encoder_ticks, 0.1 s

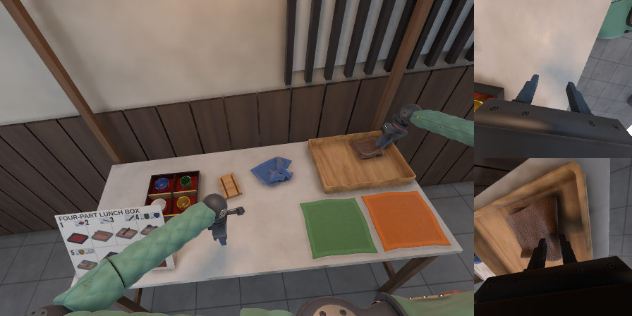R joints 70 39 -88 57 -74 67 -167, 961 -355 851, 0 39 -92, -5 -92 -39, 26. L joints 66 87 -91 129 73 -72 -45, 500 479 942, 0 0 -100, -100 0 0, 55. Torso joints 797. Base. Camera 46 353 1878, 67 4 -74, -6 -99 -10
2850,2491,1048,2692,1211,2811,148,26,2804,3039,1014,3512,2879,1232,1530,55,797,0,0,2048

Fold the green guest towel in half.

2876,2509,1035,2726,1186,2825,188,26,2804,3040,1014,3512,2879,1232,1530,55,797,0,0,2048
